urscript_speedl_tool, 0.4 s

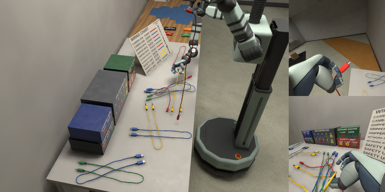R 215 970 1370, -12 57 -82, -99 0 14, 14, tips 14 20 91, 14 58 92, 5 37 62, -8 34 56. L 191 392 977, -46 85 -26, -50 0 87, 0, tips 14 -30 91, 16 -43 92, 5 -37 53, -8 -36 47. Base. Camera 1867, -1 65 76, 100 1 0

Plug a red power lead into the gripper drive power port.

speedl(in_tool([0.000, 0.000, 0.000, 0.00, 0.00, 0.00]), a=5) # right
rq_move(210) # right
set_thumb([0.000, 0.000, 0.000]) # right
set_index([0.000, 0.000, 0.000]) # right
set_middle([0.000, 0.000, 0.000]) # right
set_ring([0.000, 0.000, 0.000]) # right
speedl(in_tool([0.000, 0.000, 0.000, 0.00, 0.00, 0.00]), a=5) # left
rq_move(254) # left
set_thumb([0.000, 0.000, 0.000]) # left
set_index([0.000, 0.000, 0.000]) # left
set_middle([0.000, 0.000, 0.000]) # left
set_ring([0.000, 0.000, 0.000]) # left
set_base([0.000, 0.000, 0.000])
